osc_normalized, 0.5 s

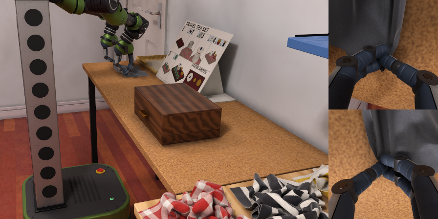R 277 89 805, 4 7 -100, 100 0 4, 0, tips 0 -5 146, 12 5 147, -12 5 147. L 273 261 809, 24 -7 -97, -97 -2 -24, 0, tips 0 3 140, 12 -2 147, -12 -10 142. Base. Camera -164 -1586 1263, 34 87 -35, 94 -35 3

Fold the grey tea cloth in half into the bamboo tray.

[0.018, -0.001, 0.116, -0.011, -0.138, 0.000, 1.00, 0.000, 0.000, 0.000, 0.000, 0.000, 0.000, 0.000, 0.000, 0.000, 0.023, 0.002, 0.104, -0.006, -0.053, -0.001, 1.00, 0.000, 0.000, 0.000, 0.000, 0.000, 0.000, 0.000, 0.000, 0.000, 0.000, 0.000, 0.000]
